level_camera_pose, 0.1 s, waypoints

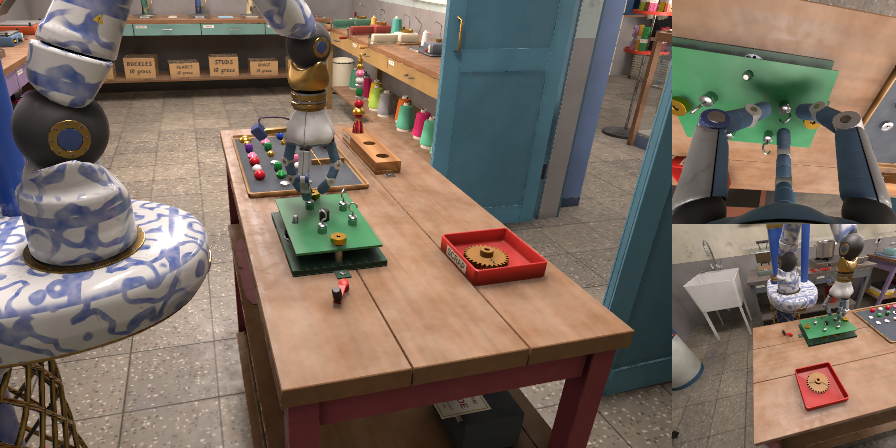R -42 367 904, 0 100 1, 13 -1 99, 32, tips 0 -25 145, 19 13 145, -21 11 145. Base. Camera 1300, 1 44 90, 100 -2 0
R490592476500600501513499599032t500500500i500500500m500500500 B500500500

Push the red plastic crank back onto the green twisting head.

R490581471501600504527495596043t500496501i506502501m495504501
